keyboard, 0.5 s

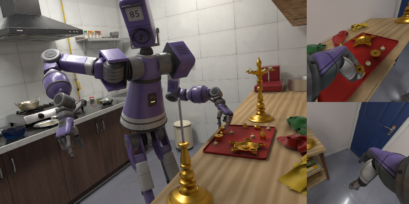R -353 333 892, 26 97 -2, -9 0 -100, 52, tips 15 1 124, 15 93 125, 7 43 75, -10 40 66. L 351 456 1316, -28 94 -20, -55 1 83, 14, tips 15 -26 124, 16 -66 125, 7 -45 64, -10 -42 57. Base. Camera 505, -2 19 98, 99 12 0

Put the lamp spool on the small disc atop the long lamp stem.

R> x1 L> a6 r73 s47 e8 x14 ring -1 -1 -1
